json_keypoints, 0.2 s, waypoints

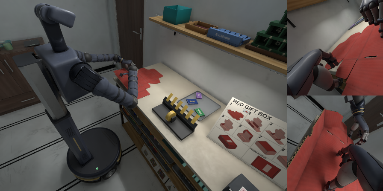R 540 8 15, 13 -6 -99, 41 91 0, 62, tips 15 -6 124, 13 99 125, 6 43 74, -10 40 66, -21 39 60. L 693 166 13, 28 -45 -85, -44 72 -53, 36, tips 15 -21 124, 23 -72 126, 6 -72 125, -10 -40 66, -22 -39 60. Base. Camera -146 -823 807, 53 52 -67, 71 -70 2
{"right": {"points": [523.9, 15.1, 134.1, 522.8, -29.9, 15.5, 556.3, 44.9, 15.2], "thumb": [14.6, -6.1, 124.5], "index": [13.2, 98.6, 125.2], "middle": [5.8, 43.2, 74.2], "ring": [-9.9, 40.1, 66.4], "little": [-21.5, 39.1, 60.0]}, "left": {"points": [659.0, 220.5, 114.3, 680.4, 186.7, -2.2, 705.1, 146.2, 27.5], "thumb": [15.4, -21.1, 124.4], "index": [23.4, -72.1, 125.6], "middle": [6.4, -72.1, 125.4], "ring": [-9.8, -40.5, 65.9], "little": [-21.6, -39.5, 59.6]}, "base": [0.0, 0.0, 0.000]}

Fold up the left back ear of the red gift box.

{"right": {"points": [527.3, 17.5, 122.2, 523.6, -31.0, 5.0, 557.4, 43.7, 1.8], "thumb": [14.4, -6.1, 124.5], "index": [15.7, 99.5, 125.1], "middle": [5.8, 43.3, 74.2], "ring": [-10.7, 40.1, 66.0], "little": [-21.2, 39.1, 59.1]}, "left": {"points": [658.7, 208.2, 126.7, 679.9, 174.0, 10.3, 704.3, 134.0, 39.7], "thumb": [15.7, -21.5, 124.4], "index": [23.3, -72.3, 125.6], "middle": [6.4, -72.1, 125.5], "ring": [-9.8, -40.5, 65.8], "little": [-20.7, -39.4, 59.4]}, "base": [0.1, 0.0, 0.000]}
